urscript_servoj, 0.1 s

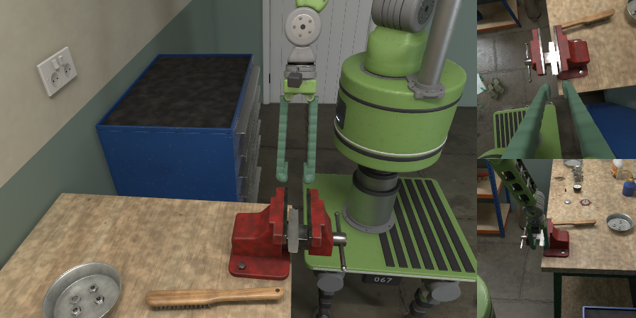R joints -47 24 131 50 16 -90, 344 398 125, 0 32 -95, 100 -1 0, 35. Torso joints 114. Camera 365 1062 646, 13 -80 -58, -99 -13 -5
servoj([-0.8273, 0.4262, 2.2899, 0.8760, 0.2802, -1.5677])
rq_move(192)
set_torso([0.114])

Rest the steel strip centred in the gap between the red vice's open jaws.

servoj([-0.8390, 0.3763, 2.2622, 0.5636, 0.3435, -1.2442])
